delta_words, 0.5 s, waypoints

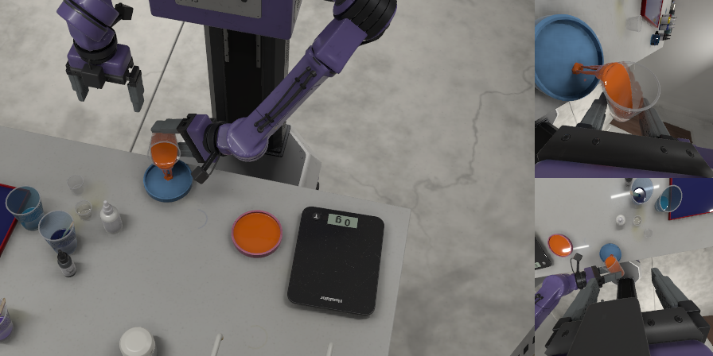R -275 1059 856, 0 100 0, -97 0 23, 94. L -206 1285 929, -83 44 34, -37 -90 24, 53. Camera 1359, 0 84 54, 100 -1 0

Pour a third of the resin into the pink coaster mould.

R right 0 L up 1 tipaway 2 close 2
